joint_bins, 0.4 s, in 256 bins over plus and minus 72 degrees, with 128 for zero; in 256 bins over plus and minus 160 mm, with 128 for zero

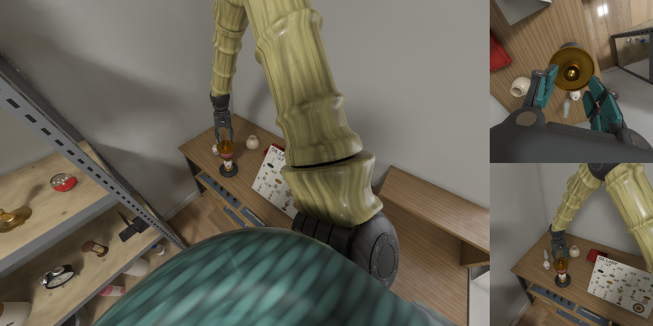R joints 136 12 -9 105 -5 -29 18, 717 -391 291, 1 0 -100, 49 87 1, 56. Torso joints 796. Base. Head -39 50. Camera 109 -48 880, 51 -40 -76, -62 -78 0

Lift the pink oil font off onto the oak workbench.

127 128 128 129 128 130 128 128 128 128 128 128 128 128
